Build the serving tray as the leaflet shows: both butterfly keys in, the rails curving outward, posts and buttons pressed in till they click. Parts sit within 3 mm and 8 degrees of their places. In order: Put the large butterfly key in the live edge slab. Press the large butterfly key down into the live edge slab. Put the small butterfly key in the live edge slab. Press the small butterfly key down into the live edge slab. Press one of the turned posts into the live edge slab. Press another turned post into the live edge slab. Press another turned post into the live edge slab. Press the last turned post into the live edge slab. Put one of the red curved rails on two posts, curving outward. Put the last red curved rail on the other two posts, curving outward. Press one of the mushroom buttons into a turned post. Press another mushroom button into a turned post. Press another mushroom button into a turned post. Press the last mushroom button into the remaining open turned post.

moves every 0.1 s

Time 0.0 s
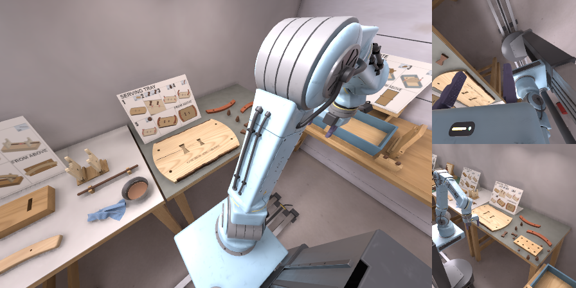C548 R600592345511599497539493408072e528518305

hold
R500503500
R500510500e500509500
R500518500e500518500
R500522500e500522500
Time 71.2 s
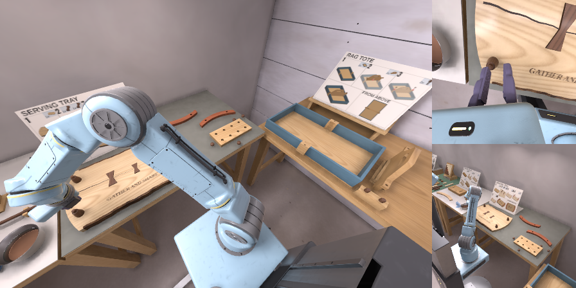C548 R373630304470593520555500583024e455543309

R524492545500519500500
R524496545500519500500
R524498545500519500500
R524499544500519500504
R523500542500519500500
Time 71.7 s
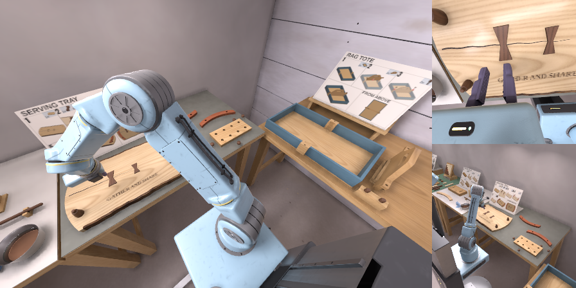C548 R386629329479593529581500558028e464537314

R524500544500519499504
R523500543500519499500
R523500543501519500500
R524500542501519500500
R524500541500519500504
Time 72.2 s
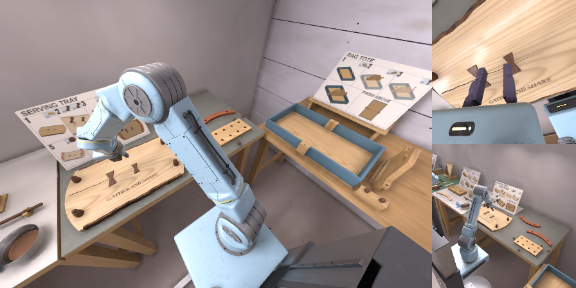C548 R397629350490593534596500529030e469536319

R524500543500519500500
R523500542500518500500
R524500542500519499500
R523500542500519499504
R524500543501519500500
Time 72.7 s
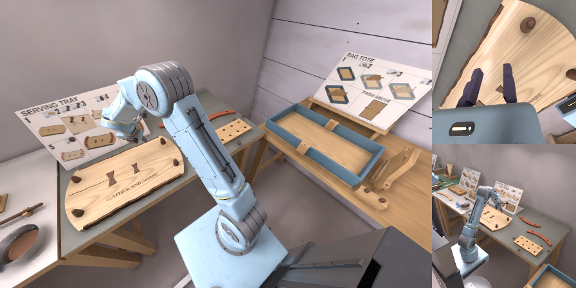C548 R412629376504594535599500489038e472538326

R524501542501518500500
R524500542500519500500
R524500543500519500505
R525500544500518500500
R526500545501519500500
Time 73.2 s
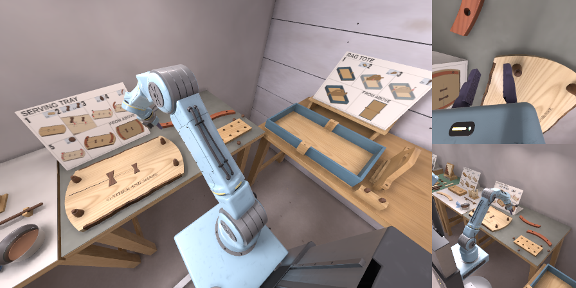C548 R424628397515594532591500458043e473543336

R525501545501519499500
R525501545500519499505
R526503547500519500500
R526505545500518500500
R525509544500517500500
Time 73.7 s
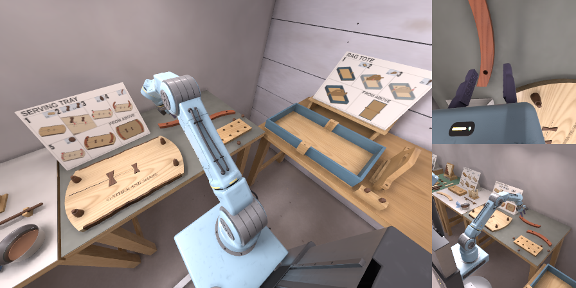C548 R440630425527594523567500426048e473555350

R522514540501515500500
R514517526501510500500
R508517513500505500505
R502510504
hold
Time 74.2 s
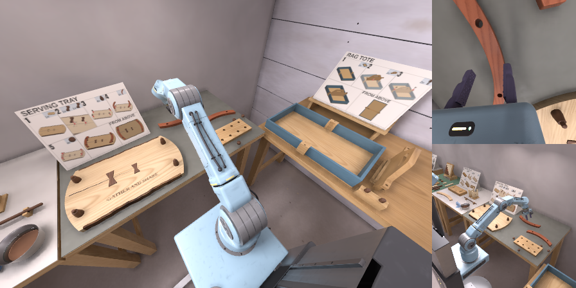C548 R446637435529594520557500418053e473567359

R500500500501500500497
hold
hold
hold
R498510498499500500496
R497520497499500499494
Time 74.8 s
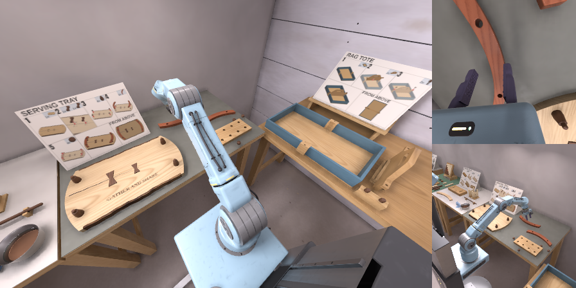C548 R445639435529593520557500418046e473567359

R496525497500501499500
R496523498500501500497
R497517501
R498512502
R499505502
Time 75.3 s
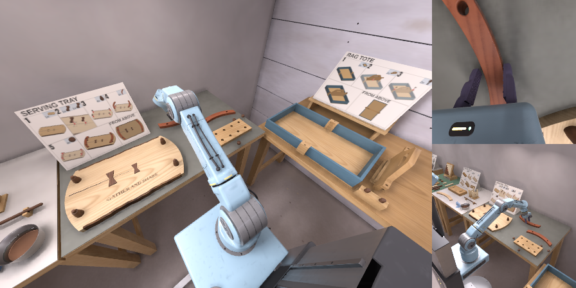C548 R444649434530593519556499417041e471573361

hold
hold
R500500500500500500460
hold
hold
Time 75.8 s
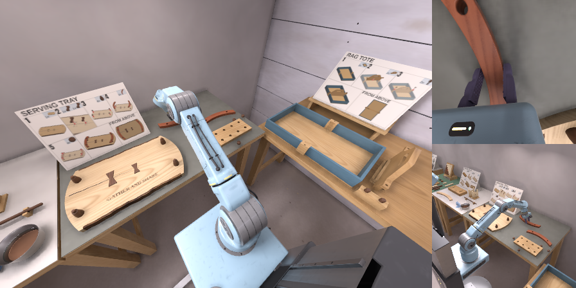C548 R444650434530593519556499417035e471573361

hold
hold
hold
R500490499
R500479498501499500500
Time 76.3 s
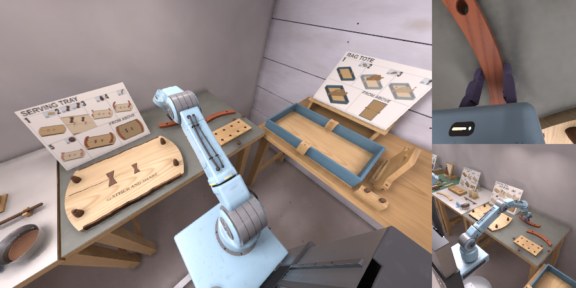C548 R444649434530593519556499417034e471573361

R499466492501494501500
R497460483500487501500
R496463471500480500500
R495472463500474500500
R494482459500471500500
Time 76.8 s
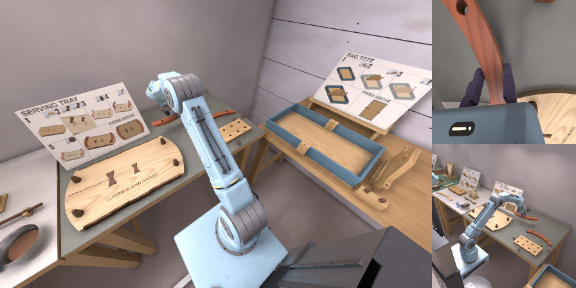C548 R442631422522593528578500438034e477552349

R495488458500470500500
R494494457499469500500
R494497457499469500500
R494499458499470501500
R494500459499470501500
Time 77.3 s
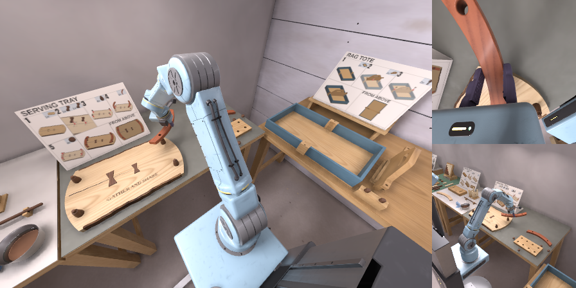C548 R439627401505593536599500486034e488535335

R494501459500470500500
R494502459500470500500
R494502461499471501500
R495504464499473501500
R496506473499480500500
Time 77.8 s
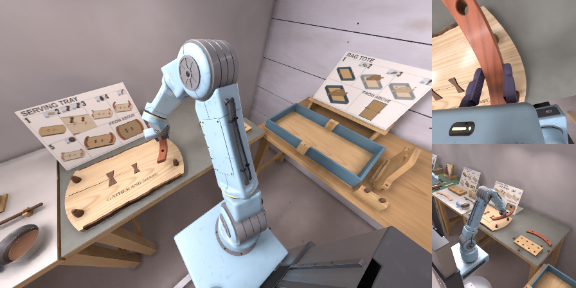C548 R435629377483593532588500547034e496528327

R497508483499487500500
R499505494
R500501499500499500500
hold
hold
R500500500
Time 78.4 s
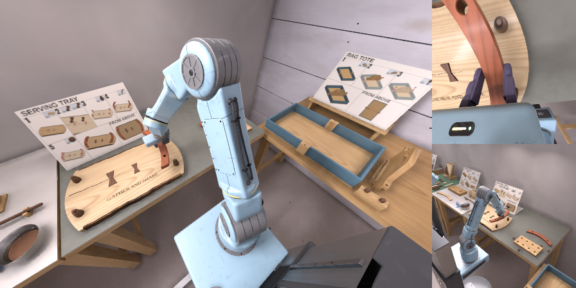C548 R434631372480593530582500557034e497528327

hold
R504500501
R511501502
R517502503499501501500
R520503503
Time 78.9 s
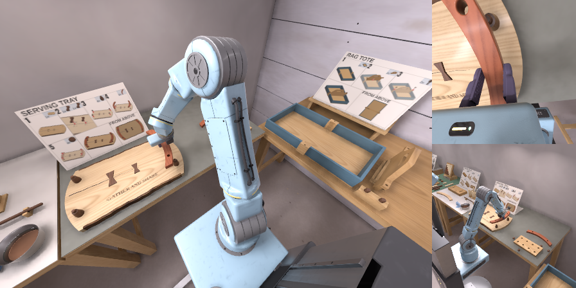C548 R440631373479593529583501556034e499527326

R516504502
R509505501
R504505501
R502506500
R501507500
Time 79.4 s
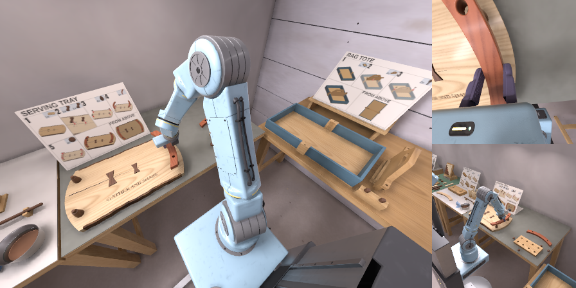C548 R444634374479593529583501556034e500527327

R500507500
R500507500
R500507499
R499505500
R500502500
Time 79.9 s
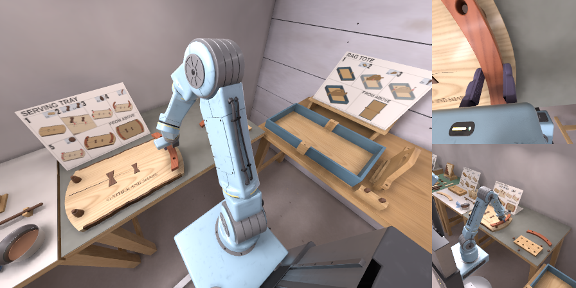C548 R444637374479593529583501556034e498529328

hold
hold
R500501500
R500501500500500499514
R500500500500500499508
R500500500
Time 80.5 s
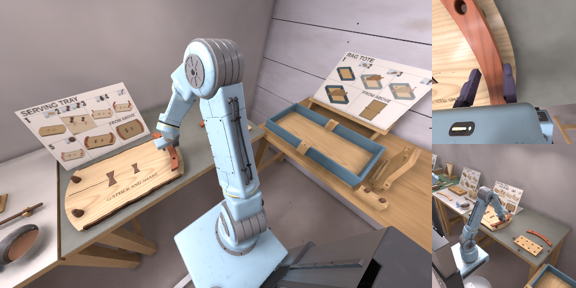C548 R444638374480593529583500556042e498529328

hold
hold
hold
R501496500
R502492501
R503486504500502500500
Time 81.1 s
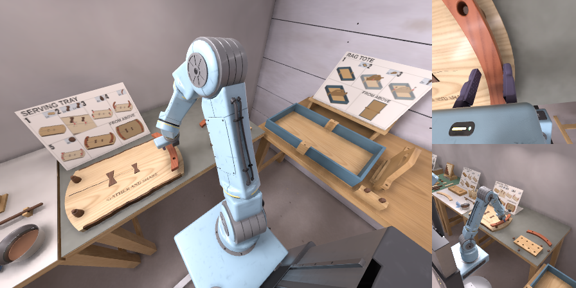C548 R444636374480593529583500556042e499528328

R506481508500505500504
R516482521501514500500
R527486535501523500500
R531492541500526500500
R533495542500527500500
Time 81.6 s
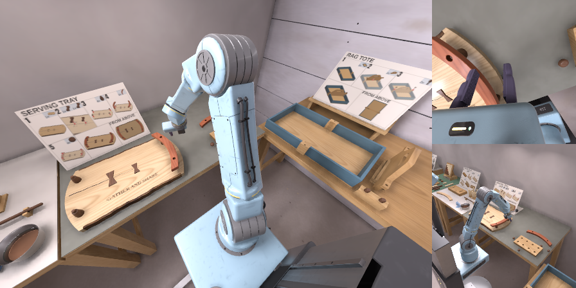C548 R457628390491593535597500523046e504527327

R533498542501528499500
R534499542501528499500
R534500542501527500500
R534500542501525500504
R533500543500525499500
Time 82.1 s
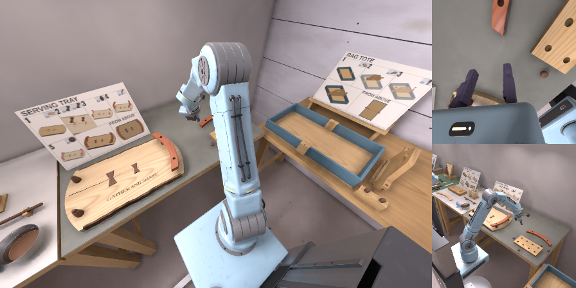C548 R475627413510593535596500472050e504532336

R533500543500526499500
R533501541501525499500
R533502541501524500500
R532504541501523500500
R532506541501523499500
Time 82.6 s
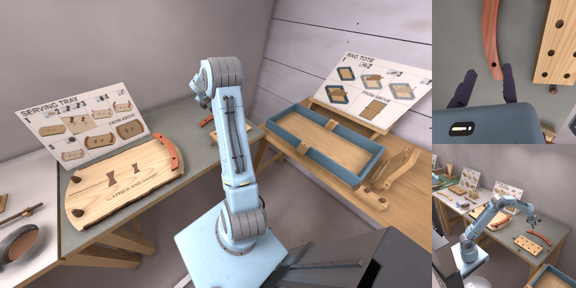C548 R494628436525593527573500432050e503543351

R530512537500521499500
R526517533500518499500
R517519521501512499500
R507518509501505500500
R502511503
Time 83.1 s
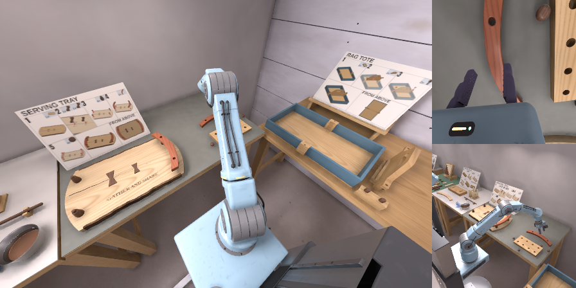C548 R504637448531593520554500416050e503558364

hold
hold
hold
R498510499500500500497
R496520498500500499494
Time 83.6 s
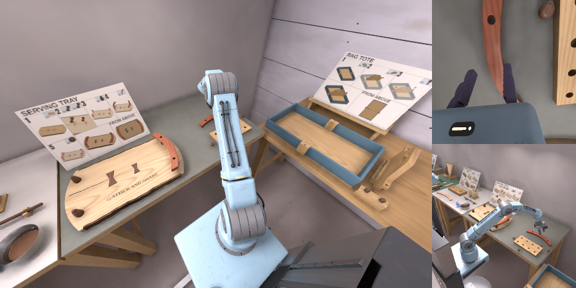C548 R503640448531593521555500416047e503559365

R495525499
R495523500500501500497
R497517501
R498512502
R499505502
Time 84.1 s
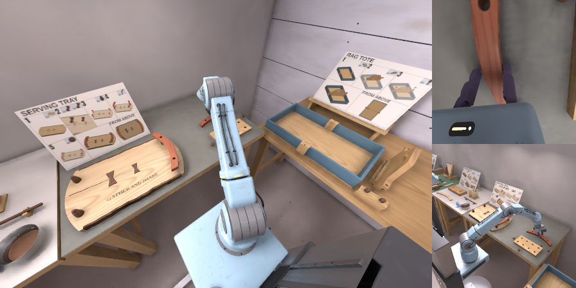C548 R501650449532593520554500416041e501564368

hold
hold
R500500500500500500460
hold
hold
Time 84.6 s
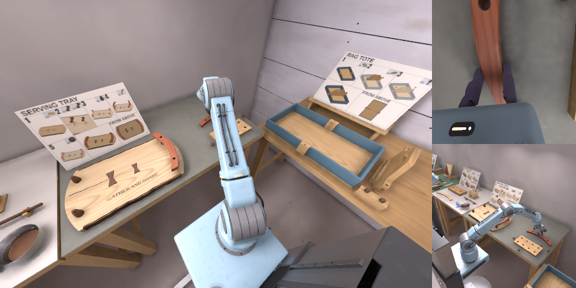C548 R501650449532593520554500416035e501564368

hold
hold
hold
R500489499
R498477498499499500500
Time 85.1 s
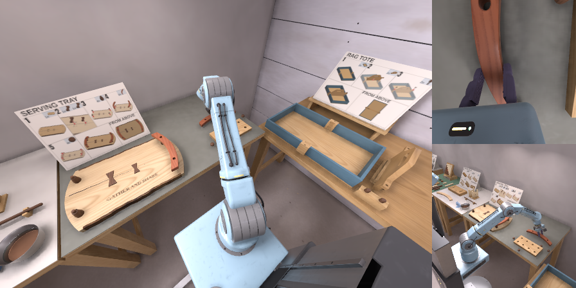C548 R501648448532593520554500416034e501563368

R492465493500498500500
R484459487500496500500
R475463479500494500500
R468471473500492500500
R463481468500490500500
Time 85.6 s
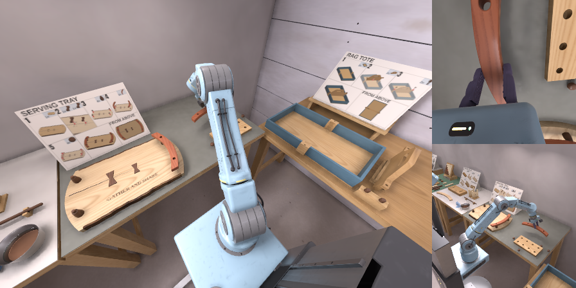C548 R488628438529593524563500423034e498550357

R461489466500489500500
R460495465499489500500
R460498465499489500500
R460499465500489500500
R459499465500488500500
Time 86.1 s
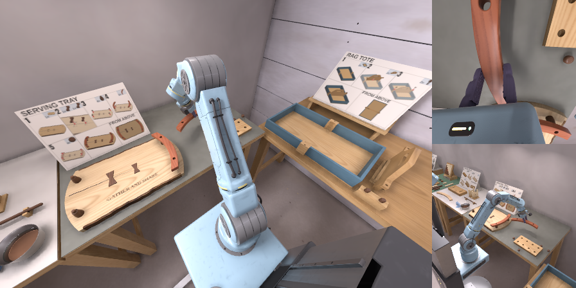C548 R466626418523593530579500438034e491540344

R460499465500487500500
R461500466500488500500
R460500465500488500500
R459500465499487500500
R461499465499487500500
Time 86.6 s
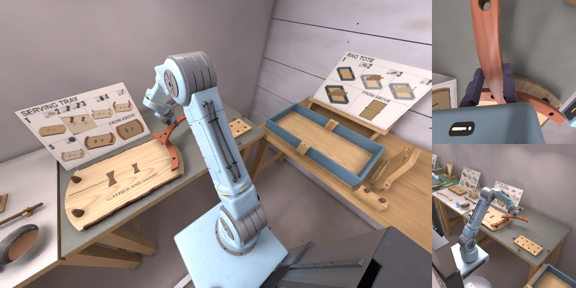C548 R444626399516593534591499459034e485536334

R460500465500487501500
R459500464500486501500
R459499465500486500500
R459500465500487500500
R460500465500487500500
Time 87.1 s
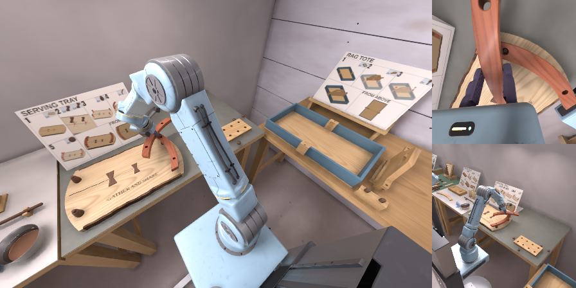C548 R424626382507593537598500481034e478535326

R460500465500486500500
R459499464500486500500
R459500465500487500500
R459500464499487501500
R460500465499488501500
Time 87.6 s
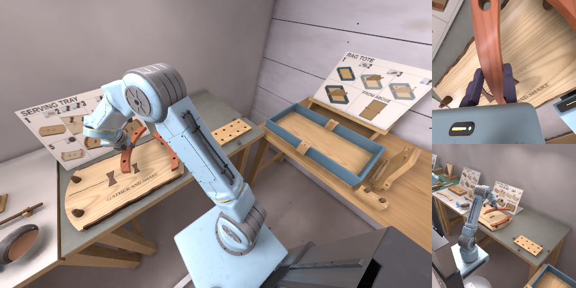C548 R399626360496593537600500509034e469537321

R460500465500488500500
R459500464500488500500
R460499464500488500500
R460500464500488500500
R459501464500489500500
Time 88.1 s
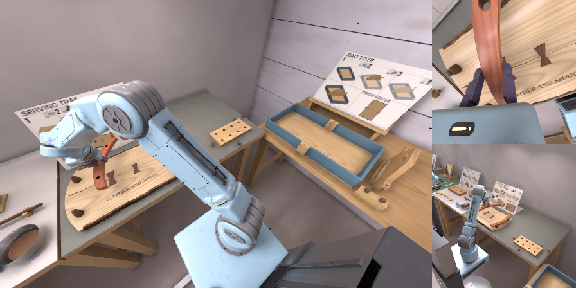C548 R379626342489593535596500529034e457544315

R459500464500489501500
R460500465500489501500
R460501465500489500500
R461502465500490500500
R462503465500491501500
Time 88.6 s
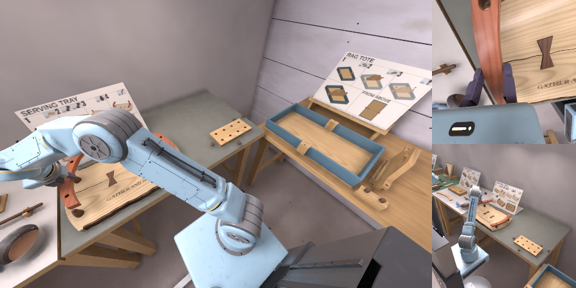C548 R354627320482593532587500550034e443554308

R465505468500492501500
R474508477500494500500
R484509486500496500500
R493505494
hold
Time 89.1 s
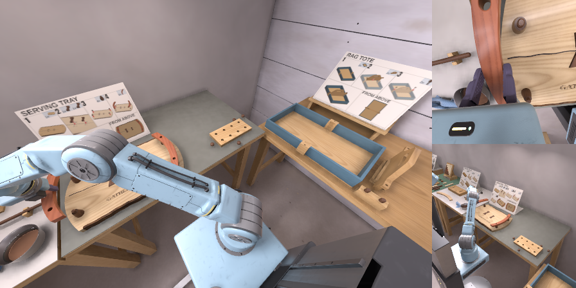C548 R344630311479593531583500556034e434564302

hold
hold
hold
R510501501
R520502503500499500500
R525501504
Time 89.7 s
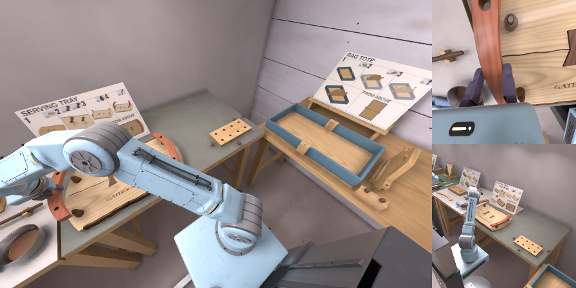C548 R350631312478593530582500557034e437560303

R524502503
R518504502
R510506501
R504507501
R501507500501500500500
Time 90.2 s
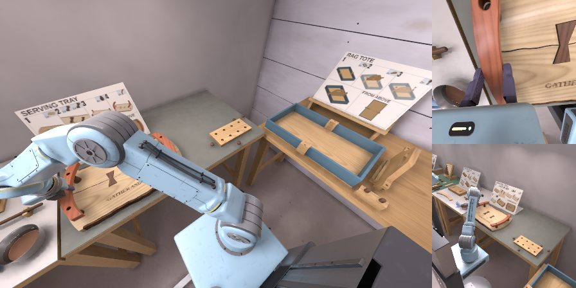C548 R356634313479593530582500557034e442555305

R500506500
R500507500
R501507500
R501508500
hold
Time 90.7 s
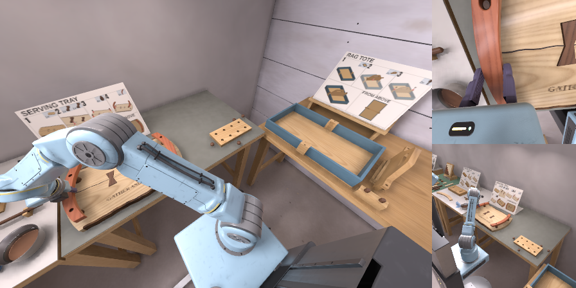C548 R356637313478592531582500557034e441556305

hold
R501501500
R501500500500500499514
R501500500500500499508
hold
hold
